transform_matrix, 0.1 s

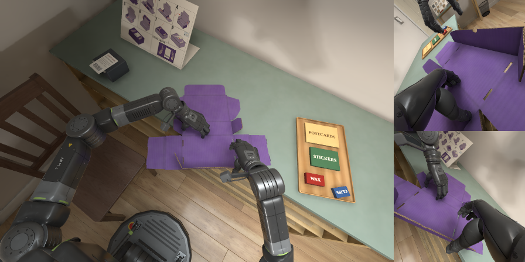R 572 -103 923, 1 13 -99, 84 53 8, 78, tips 15 -6 125, 21 86 126, 4 87 126, -12 86 121, -28 93 108. L 619 100 816, 0 -1 -100, -25 97 -1, 77, tips 15 0 124, 22 -92 126, 4 -92 125, -12 -94 121, -27 -95 107. Base. Camera 319 -62 1602, 37 18 -91, 54 -84 5
right matrix: -0.539 0.842 0.011 0.572 0.836 0.533 0.127 -0.103 0.101 0.077 -0.992 0.923; gripper: 0.078; thumb: 0.015 -0.006 0.125; index: 0.021 0.086 0.126; middle: 0.004 0.087 0.126; ring: -0.012 0.086 0.121; little: -0.028 0.093 0.108
left matrix: -0.968 -0.249 0.003 0.619 -0.249 0.968 -0.006 0.100 -0.001 -0.006 -1.000 0.816; gripper: 0.077; thumb: 0.015 0.000 0.124; index: 0.022 -0.092 0.126; middle: 0.004 -0.092 0.125; ring: -0.012 -0.094 0.121; little: -0.027 -0.095 0.107
base: 0.000 0.000 0.000

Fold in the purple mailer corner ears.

right matrix: -0.558 0.827 0.071 0.555 0.829 0.551 0.095 -0.103 0.039 0.112 -0.993 0.925; gripper: 0.060; thumb: 0.015 0.004 0.125; index: 0.021 0.077 0.126; middle: 0.004 0.077 0.126; ring: -0.012 0.081 0.121; little: -0.028 0.083 0.109
left matrix: -0.967 -0.255 -0.008 0.619 -0.255 0.967 0.009 0.102 0.006 0.010 -1.000 0.803; gripper: 0.061; thumb: 0.016 -0.008 0.125; index: 0.021 -0.090 0.126; middle: 0.004 -0.091 0.126
